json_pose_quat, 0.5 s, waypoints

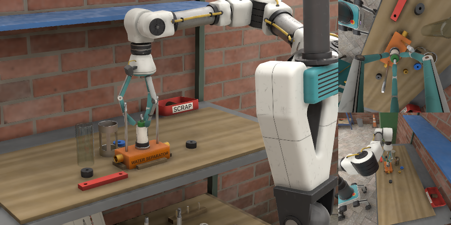R 588 -102 138, 0 1 -100, 98 -22 0, 36, tips 0 -25 199, 21 12 199, -21 12 199. Base. Camera -491 1066 637, 61 -74 -29, -77 -64 -1
{"arm": {"position": [0.588, -0.102, 0.138], "rotation": [0.002, -0.781, -0.625, -0.004], "gripper": 0.036, "thumb": [0.000, -0.025, 0.199], "index": [0.021, 0.012, 0.199], "middle": [-0.021, 0.012, 0.199]}, "base": [0.000, 0.000, 0.000]}

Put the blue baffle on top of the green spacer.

{"arm": {"position": [0.623, -0.112, 0.188], "rotation": [0.000, -0.779, -0.626, 0.000], "gripper": 0.052, "thumb": [0.000, -0.033, 0.199], "index": [0.028, 0.016, 0.199], "middle": [-0.028, 0.016, 0.199]}, "base": [0.001, 0.000, 0.000]}
